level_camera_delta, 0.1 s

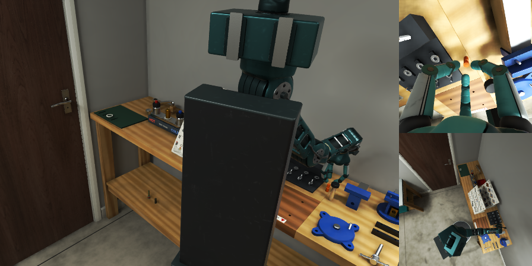R 602 724 1052, 0 100 0, -19 0 -98, 26, tips 0 -21 153, 18 11 153, -19 11 153. Base. Camera 791, 2 45 89, 100 -5 0

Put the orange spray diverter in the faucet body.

R500504500500500500501i500500500m500500500 B500500500
